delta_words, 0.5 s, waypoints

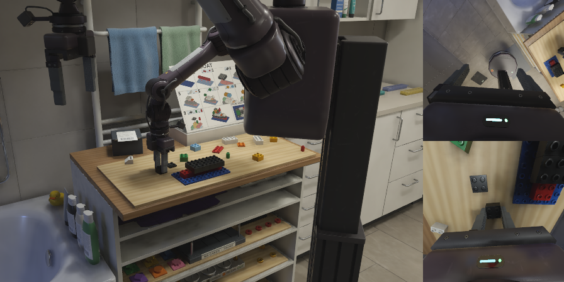R -174 585 1301, 0 100 0, 65 0 -76, 32. L -278 194 805, 0 100 0, 21 0 98, 110. Base. Camera 618, 0 35 94, 100 -1 0

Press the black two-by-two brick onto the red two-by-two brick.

R right 1 up 15 tipaway 0 close 32 L right 1 tipaway 0 B500500500
